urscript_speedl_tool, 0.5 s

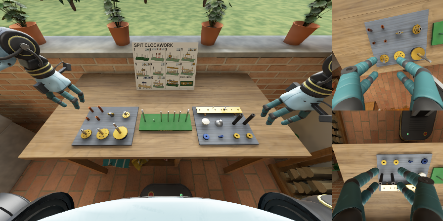R 407 343 232, 0 100 0, -100 0 0, 38, tips 19 -25 131, 19 29 132, -19 29 132, -19 -29 132. L -386 340 310, 0 100 0, 98 0 -18, 39, tips 19 26 132, 19 -29 132, -19 -29 132, -19 29 132. Base. Head 0 52. Camera 550, 0 79 61, 100 0 0

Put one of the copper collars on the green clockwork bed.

speedl(in_tool([0.000, 0.000, 0.000, 0.00, 0.00, 0.00]), a=5) # right
rq_move(191) # right
set_thumb([0.000, 0.003, 0.000]) # right
set_index([0.000, -0.002, 0.000]) # right
set_middle([0.000, -0.002, 0.000]) # right
set_ring([0.000, 0.002, 0.000]) # right
speedl(in_tool([0.009, -0.064, 0.099, -0.01, 0.00, 0.18]), a=5) # left
rq_move(219) # left
set_thumb([0.000, -0.008, -0.002]) # left
set_index([0.000, 0.011, -0.003]) # left
set_middle([0.000, 0.011, -0.003]) # left
set_ring([0.000, -0.011, -0.003]) # left
set_base([0.000, 0.000, 0.000])
set_head([0.00, 0.00])
